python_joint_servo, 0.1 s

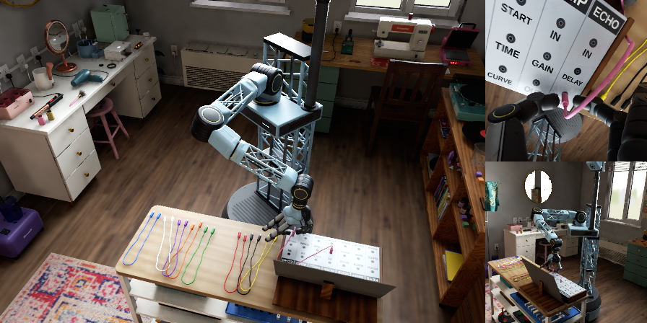R joints -18 85 66 108 85 -69 -26, 335 550 69, 6 -2 -100, 88 -47 6, 21, tips 0 -23 158, 30 123 159, 0 21 161, -30 123 159. Torso joints 616. Base. Camera 1189 1318 1410, -46 -62 -63, -80 60 0
arm.servo_j([-0.307, 1.492, 1.151, 1.879, 1.481, -1.200, -0.454])
arm.gripper.move(0.021)
arm.move_thumb(0.000, -0.023, 0.158)
arm.move_index(0.030, 0.123, 0.159)
arm.move_middle(0.000, 0.021, 0.161)
arm.move_ring(-0.030, 0.123, 0.159)
torso.move(0.616)
base.move(0.000, 0.000, 0.000)

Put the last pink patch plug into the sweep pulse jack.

arm.servo_j([-0.306, 1.492, 1.150, 1.880, 1.480, -1.199, -0.454])
arm.gripper.move(0.018)
arm.move_thumb(0.000, -0.021, 0.158)
arm.move_index(0.030, 0.125, 0.156)
arm.move_middle(0.000, 0.018, 0.160)
arm.move_ring(-0.030, 0.125, 0.157)
